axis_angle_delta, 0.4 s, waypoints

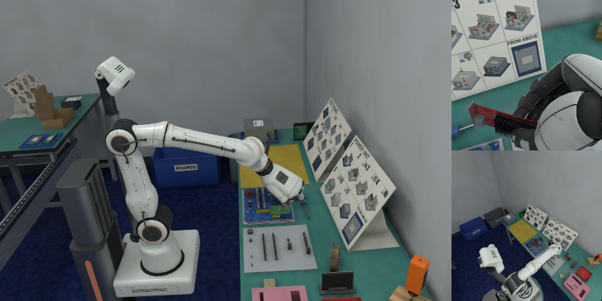R 562 100 189, 7 57 -82, 82 -50 -28, 9, tips 22 50 176, 33 80 178, 10 80 178, -14 60 80, -31 60 72. Base. Camera 431 -1175 1048, -6 89 -46, 100 3 -9

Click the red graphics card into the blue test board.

position: -4.5 7.8 -0.2; rotation: -0.18 0.20 -0.96 26.7; gripper: 0.0; thumb: 0.3 3.1 -1.3; index: -0.3 -1.6 -0.6; middle: -0.2 -1.5 -0.7; ring: 0.0 0.0 0.0; little: 0.1 0.0 0.0
base: 0.0 0.0 0.0
